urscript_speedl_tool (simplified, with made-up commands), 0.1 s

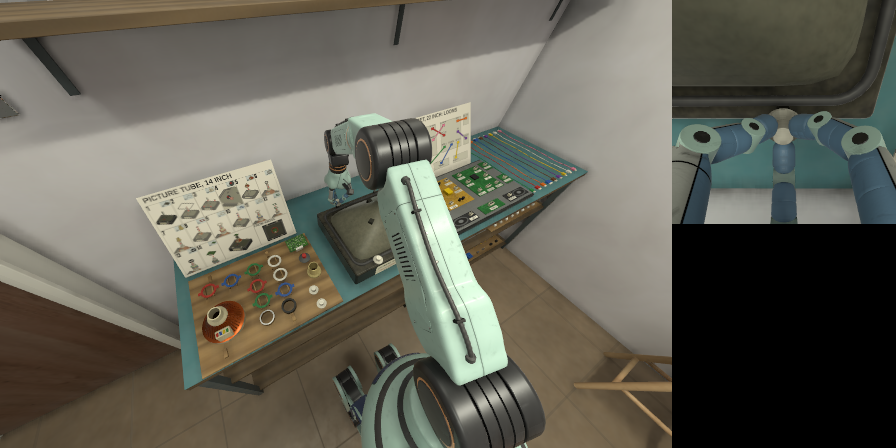R 5 620 630, 0 100 1, -100 0 3, 11, tips 0 -14 146, 12 6 146, -12 7 146. Base. Camera 739, 0 77 63, 100 0 0

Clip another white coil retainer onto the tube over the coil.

speedl(in_tool([0.006, 0.003, 0.041, 0.00, 0.00, 0.00]), a=5)
rq_move(255)
set_thumb([0.000, 0.000, 0.000])
set_index([0.000, 0.000, 0.000])
set_middle([0.000, 0.000, 0.000])
set_base([0.000, 0.000, 0.00])
